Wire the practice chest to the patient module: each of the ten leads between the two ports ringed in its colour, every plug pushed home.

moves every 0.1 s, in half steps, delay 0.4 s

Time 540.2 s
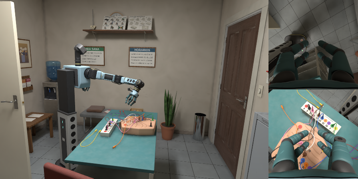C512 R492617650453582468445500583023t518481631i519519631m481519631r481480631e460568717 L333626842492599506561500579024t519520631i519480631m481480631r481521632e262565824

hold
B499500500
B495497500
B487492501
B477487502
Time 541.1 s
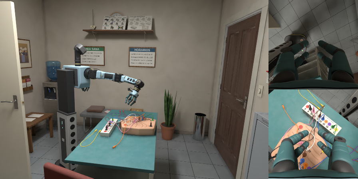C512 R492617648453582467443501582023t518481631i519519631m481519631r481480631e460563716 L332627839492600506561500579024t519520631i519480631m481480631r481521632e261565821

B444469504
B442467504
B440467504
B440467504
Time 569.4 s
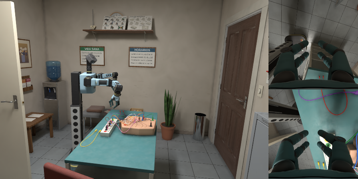C512 R450636689473593525587535464023t518480631i519519631m481519631r481480631e438582746 L433627869499600510599500511024t519520631i519480631m481480631r481521632e372586907

hold
hold
Re502486496
Re502452496 Le504500499
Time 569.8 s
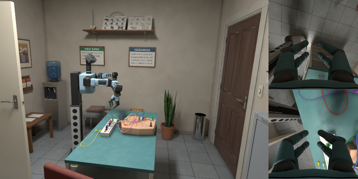C512 R450636689473593525587535464023t518480631i519519631m481519631r481480631e438582746 L433627869499600510599500511024t519520631i519480631m481480631r481521632e372586907

Re500418490
Re497400480
Re491392472
Re487396462
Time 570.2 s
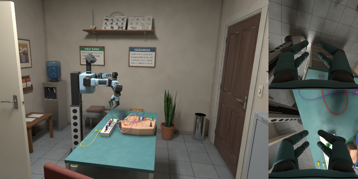C512 R450636689473593525587535464023t518480631i519519631m481519631r481480631e438582746 L433627869499600510599500511024t519520631i519480631m481480631r481521632e372586907

Re481398454
R500498503e480412453
R504498519504498499500e481440472
R507498540509494498500e486468498
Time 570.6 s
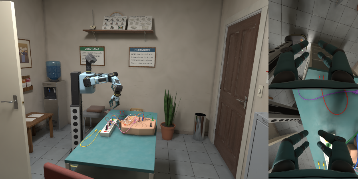C512 R450636689473593525587535464023t518480631i519519631m481519631r481480631e438566743 L433627869499600510599500511024t519520631i519480631m481480631r481521632e372586907

R511496569515490496500e487486520
R517496592524488495500e484486529
R519494616534484492500e484486525
R524494632542480489500e484484519
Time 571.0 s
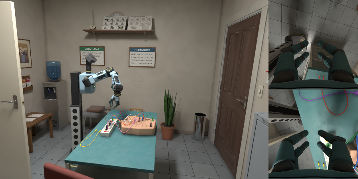C512 R450636690473593526587535465023t518480631i519519631m481519631r481480631e434550736 L433627869499600510599500511024t519520631i519480631m481480631r481521632e372585907

R525494641548476484500e485484514
R526494645553476481500e489486508
R524500646555476477500e496494501
R526510645556476475500e505516514
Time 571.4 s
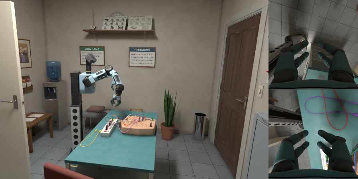C512 R453636705473590535590536475023t518480631i519519631m481519631r481480631e431547740 L433627869499600510599500511024t519520631i519480631m481480631r481521632e372586907

R524536636555478474500e518554531
R522562623551482472500e528588541
R515588596545488474500e533604530
R507600567538490477500e532608513
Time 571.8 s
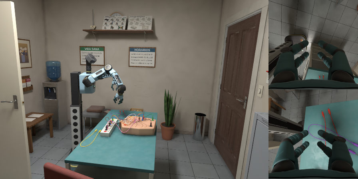C512 R458635731475579556595530500023t518480631i519519631m481519631r481480631e429544743 L433627869499600510599500511024t519520631i519480631m481480631r481521632e372586907

R501598542528494481500e528602501
R498586527519496486500e519584498
R496566518511500492500e510562500
R496546511e506540498
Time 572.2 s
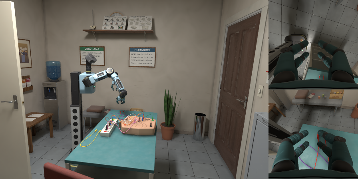C512 R462644754478562575598512518023t518480631i519519631m481519631r481480631e433556749 L433627869499600510599500511024t519520631i519480631m481480631r481521632e372585907

R496526505
hold
hold
hold
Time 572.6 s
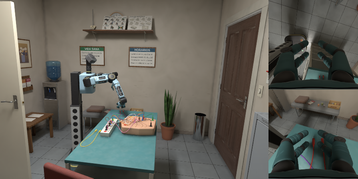C512 R463658761480554582597501523023t518480631i519519631m481519631r481480631e436572749 L433627869499600510599500511024t519520631i519480631m481480631r481521632e372585907

R496502498502500499500
R495514504506500501500
R494530509511502502500e506538491
R496540511514502502500e506552485
R494540509517502502500e505558484
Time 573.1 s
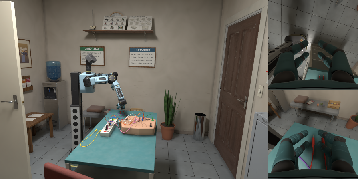C512 R463662762481553583597500522023t518480631i519519631m481519631r481480631e437574749 L433627869499600510599500511024t519520631i519480631m481480631r481521632e372585907

R496534505514502502500
R497526502
R497514500
hold
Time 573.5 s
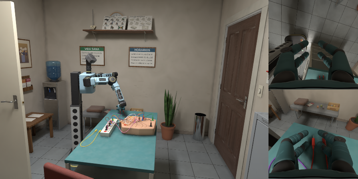C512 R462667764481548585598500522023t518480631i519519631m481519631r481480631e438579747 L433627869499600510599500511024t519520631i519480631m481480631r481521632e372585907

hold
hold
Rt500504500i500494499m500496500r500504500
R499500498i500494499
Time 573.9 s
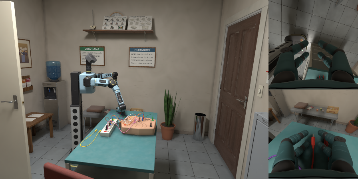C512 R462671765481542589598500521023t518480631i519519631m481519631r481481631e438586745 L433627869499600510599500511024t519520631i519480631m481480631r481521632e372585907

Rt500504500i500495500
R500500500t500504500i500496500m500496500r500505500
Rt500504501i500496501m500496501r500505500
R500500500502500499500t500504500i500495500m500496500r500506500
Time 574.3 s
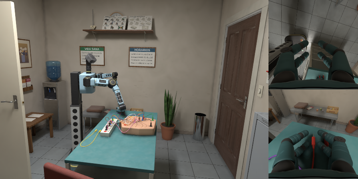C512 R462671765481543589598500521022t518481631i519519631m481519631r481481631e438586745 L433627869499600510599500511024t519520631i519480631m481480631r481521632e372585907

Rt500505500i500495500m500495500r500506499
Rt500505500i500495500m500495500r500506500
Rt500505500i500495500m500497500r500504499
Rt500498500i500503500m500495498r500504499
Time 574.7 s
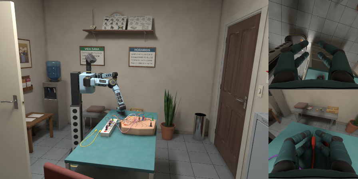C512 R462671765481543588598500521010t518487631i519512631m481514631r481484632e438586745 L433627869499600510599500511024t519520631i519480631m481480631r481521632e372585907

Rt500492500i500509500m500486493r500517493
hold
Rr500516493
hold
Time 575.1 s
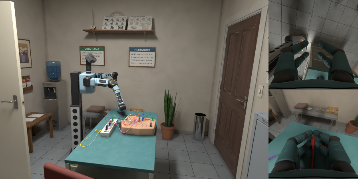C512 R462671765481542589598500521000t518492631i519507631m481511632r481486632e438586745 L433627869499600510599500511024t519520631i519480631m481480631r481521632e372585907

hold
hold
Rr499515493
Rr499515493
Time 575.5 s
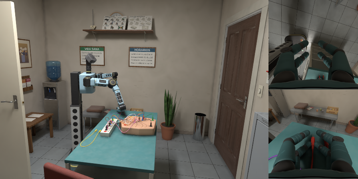C512 R462671765481542589598500521016t518484631i519516631m481510631r481488632e438586745 L433627869499600510599500511024t519520631i519480631m481480631r481521632e372585907

Rr499515493
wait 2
R499482496
R499462496
R502436489
R503416480500502500500
R508394467502506499500
R512378456503510500500e496412488
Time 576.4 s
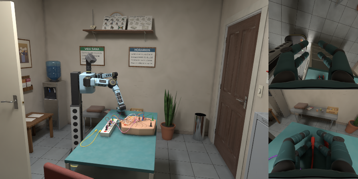C512 R462671765481542589598500521017t518484631i519516631m481510631r481488631e438586745 L433627869499600510599500511024t519520631i519480631m481480631r481521632e372585907

R516368448506512501500e494400469
R518364444507514500500e490398460
R519364441507516500500e484396452
R516364441507516500500e477404455
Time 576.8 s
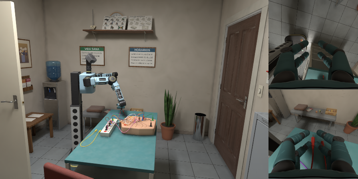C512 R463657762483543589598499519017t518484631i519516631m481510631r481488631e437575748 L433627869499600510599500511024t519520631i519480631m481480631r481521632e372585907

R516364441507518500500e471414462
R517364442507518500500e465416459
R518362447507520500500e457414455
R519360451510520500500e453420460
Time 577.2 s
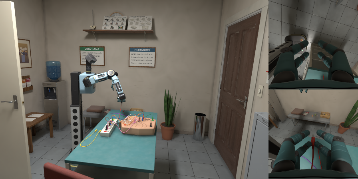C512 R466637754490541591599498512017t518484631i519516631m481510631r481488631e435557743 L433627869499600510599500511024t519520631i519480631m481480631r481521632e372586907

R518360457510520500500e450432473
R520358463510520500500e450442483
R520358467509520498500e449448488
R521356472509520498500e448454491
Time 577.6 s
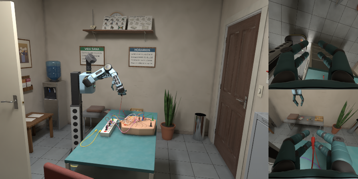C512 R470609743502537593600498498017t518484631i519516631m481510631r481488631e429541735 L433627869499600510599500511024t519520631i519480631m481480631r481521632e372585907

R522356476509520498500e450460493
R526356481509518498500e454466492
R530356487509518498500e461472491
R540360497509518498500e470478490
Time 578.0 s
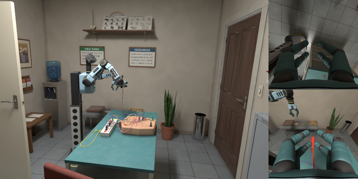C512 R474584736514532594599498486017t518484631i519516631m481510631r481488631e419529732 L433627869499600510599500511024t519520631i519480631m481480631r481521632e372585907

R556368511509518498500e486490498
R570378527509516498500e503502500
R581398545509514498500
R585418554508510497500
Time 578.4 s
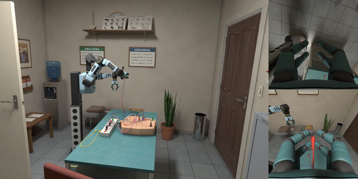C512 R478562732524529593597498476017t518484631i519516631m481510631r481488631e411522731 L433627869499600510599500511024t519520631i519480631m481480631r481521632e372585907

R581438555
R571454552e546534501
R558468544
R545478537
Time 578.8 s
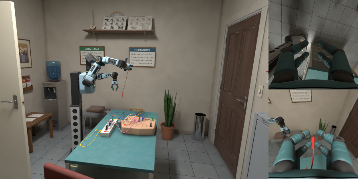C512 R491537736534525591594500465017t518484631i519516631m481510631r481488631e410521730 L433627869499600510599500511024t519520631i519480631m481480631r481521632e372585907

R527486522
R510494510503502500500
hold
hold
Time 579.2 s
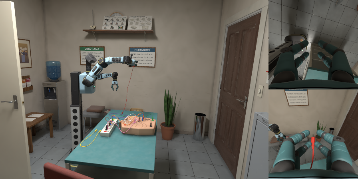C512 R504527745536523591593499464017t518484631i519516631m481510631r481488631e417526730 L433627869499600510599500511024t519520631i519480631m481480631r481521632e372585907

hold
hold
hold
hold
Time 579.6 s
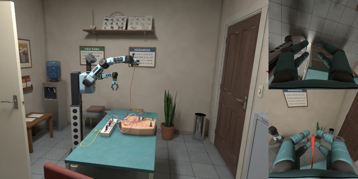C512 R508526748536522590593500463017t518484631i519516631m481510631r481488631e419528729 L433627869499600510599500511024t519520631i519480631m481480631r481521632e372585907

hold
hold
hold
hold
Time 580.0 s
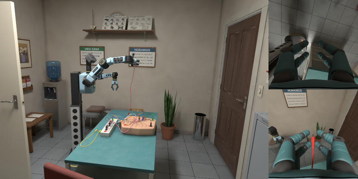C512 R508526748536522590593500463017t518484631i519516631m481510631r481488631e419528729 L433627869499600510599500511024t519520631i519480631m481480631r481521632e372585907

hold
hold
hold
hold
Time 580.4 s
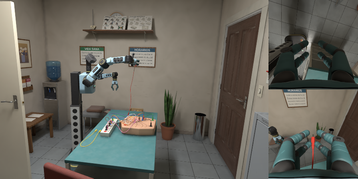C512 R508526748536522590593500463017t518484631i519516631m481510631r481488631e419528729 L433627869499600510599500511024t519520631i519480631m481480631r481521632e372585907

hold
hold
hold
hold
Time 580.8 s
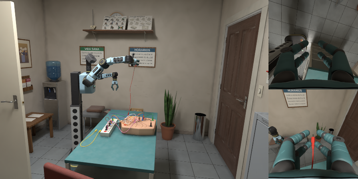C512 R508526748536522590593500463017t518484631i519516631m481510631r481488631e419528729 L433627869499600510599500511024t519520631i519480631m481480631r481521632e372585907

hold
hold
R498500497e513512510
Re525528526
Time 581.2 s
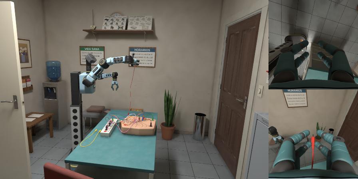C512 R508526748536522590593500463017t518484631i519516631m481510631r481488631e419528729 L433627869499600510599500511024t519520631i519480631m481480631r481521632e372585907

R499500498e536544538
Re541554539
Re542558533
Re541560525
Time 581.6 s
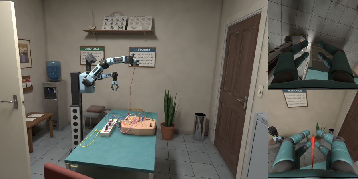C512 R508526748536522590593500463017t518484631i519516631m481510631r481488631e419529730 L433627869499600510599500511024t519520631i519480631m481480631r481521632e372585907

Re541562515
Re539564506
Re539566499
Re537566490
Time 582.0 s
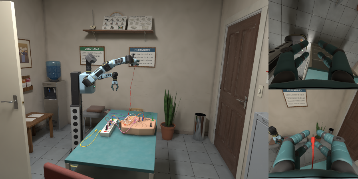C512 R508526748537523590593500462017t518484631i519516631m481510631r481488631e425537737 L433627869499600510599500511024t519520631i519480631m481480631r481521632e372585907

Re534564482
R498500497e533562470
Re528560467
Re526560458
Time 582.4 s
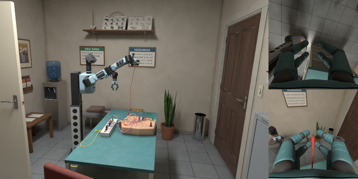C512 R508526748537523590593500462017t518484631i519516631m481510631r481488631e432547739 L433627869499600510599500511024t519520631i519480631m481480631r481521632e372585907

Re523556450
Re518552444
R498498497502500499500e513546440
R503496500502506499500e509532458
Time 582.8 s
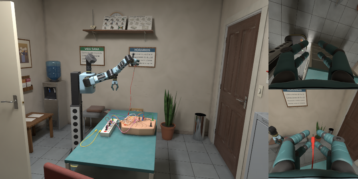C512 R508526748537523590593500462017t518484631i519516631m481510631r481488631e438558735 L433627869499600510599500511024t519520631i519480631m481480631r481521632e372585907

R509492506500512500500
R514486512498522501500
R519482518498532501500
R524478522498542504500
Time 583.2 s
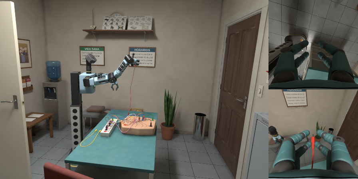C512 R508526748537523590593500462017t518484631i519516631m481510631r481488631e441567726 L433627869499600510599500511024t519520631i519480631m481480631r481521632e372586907

R528478524498550504500
R528480524497556502500
R526484525498558501500e498520531
R528488527499558498500e499520526
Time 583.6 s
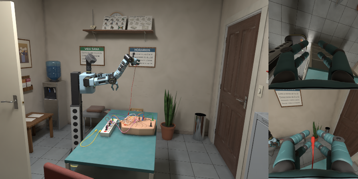C512 R511524750547525585587500452017t518484631i519516631m481510631r481488631e442570726 L433627869499600510599500511024t519520631i519480631m481480631r481521632e372586907

R528490527499558498500
R529494526500554497500
R526494525500548497500
R524496522500540497500
